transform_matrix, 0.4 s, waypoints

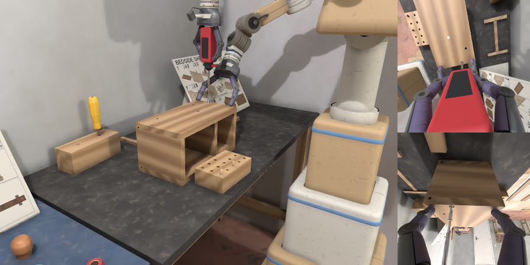R 412 94 163, 0 66 -75, -100 1 0, 111, tips 0 -65 146, 0 63 147. L 441 98 303, 2 2 -100, 98 -19 2, 35, tips 0 23 144, 0 -29 145. Base. Camera -109 963 430, 52 -77 -36, -83 -56 0
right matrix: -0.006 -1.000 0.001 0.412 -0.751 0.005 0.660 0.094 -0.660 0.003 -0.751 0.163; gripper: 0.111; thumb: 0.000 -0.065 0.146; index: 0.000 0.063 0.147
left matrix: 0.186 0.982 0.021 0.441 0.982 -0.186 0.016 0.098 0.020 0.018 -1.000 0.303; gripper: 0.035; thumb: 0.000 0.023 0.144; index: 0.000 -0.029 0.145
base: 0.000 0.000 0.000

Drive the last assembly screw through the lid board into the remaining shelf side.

right matrix: -0.011 -1.000 0.006 0.411 -0.765 0.013 0.643 0.091 -0.643 0.002 -0.766 0.151; gripper: 0.095; thumb: 0.000 -0.063 0.147; index: 0.000 0.057 0.148
left matrix: 0.198 0.980 0.019 0.440 0.980 -0.198 0.016 0.099 0.020 0.016 -1.000 0.289; gripper: 0.020; thumb: 0.000 -0.020 0.116; index: 0.000 0.033 0.099
